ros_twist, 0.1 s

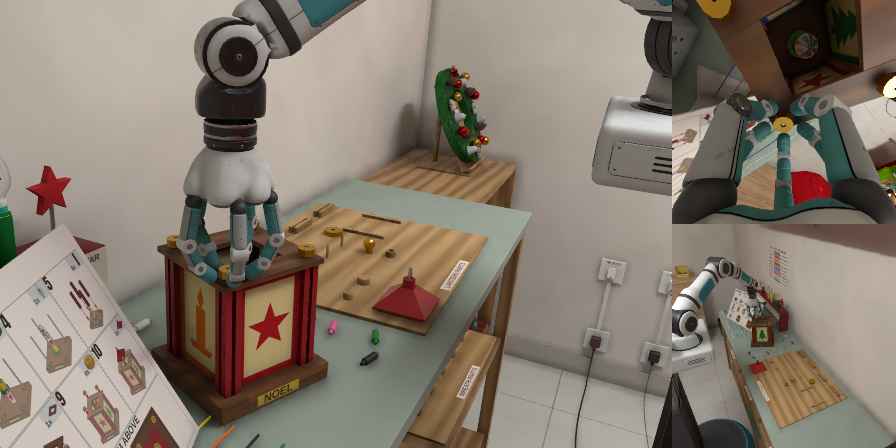R 543 476 205, 0 0 -100, -98 17 0, 35, tips 0 -25 146, 25 -8 146, 15 21 146, -15 20 146, -24 -8 147. Base. Camera 155 1086 526, 36 -87 -34, -91 -40 6

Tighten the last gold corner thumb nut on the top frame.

twist: {linear: {x: 0.000, y: 0.000, z: 0.000}, angular: {x: 0.00, y: 0.00, z: 0.00}}
gripper: {position: 0.034}
thumb: {thumb_x: 0.000, thumb_y: 0.011, thumb_z: 0.001}
index: {index_x: -0.016, index_y: 0.005, index_z: 0.000}
middle: {middle_x: -0.010, middle_y: -0.016, middle_z: 0.000}
ring: {ring_x: 0.011, ring_y: -0.012, ring_z: -0.001}
little: {little_x: 0.022, little_y: 0.009, little_z: 0.007}
cmd_vel: {linear: {x: 0.000, y: 0.000}, angular: {z: 0.00}}
